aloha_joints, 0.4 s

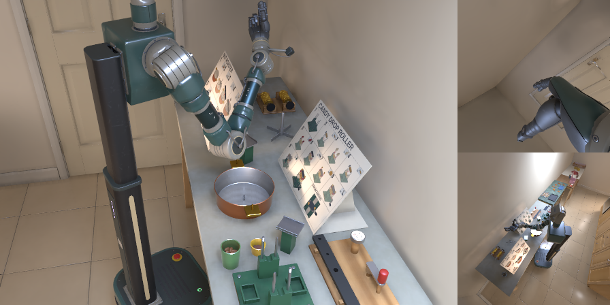R joints 25 7 -23 111 -77 24 -75, 532 63 569, 9 34 94, 58 75 -32, 96, tips 15 -12 123, 24 105 124, 6 106 125, -10 40 66, -21 39 60. Torso joints 846. Base. Camera -424 -1227 1048, 44 69 -58, 85 -53 0
[0.430, 0.122, -0.393, 1.942, -1.343, 0.411, -1.305, 1.00, 0.015, -0.012, 0.123, 0.024, 0.105, 0.124, 0.006, 0.106, 0.125, -0.010, 0.040, 0.066, -0.021, 0.039, 0.060, 0.846, 0.000, 0.000, 0.000]

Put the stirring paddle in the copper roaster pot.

[0.388, -0.012, -0.408, 1.794, -0.886, -0.073, -0.779, 1.00, 0.015, -0.012, 0.123, 0.024, 0.106, 0.124, 0.005, 0.106, 0.125, -0.010, 0.040, 0.066, -0.021, 0.039, 0.060, 0.847, 0.000, 0.000, 0.000]
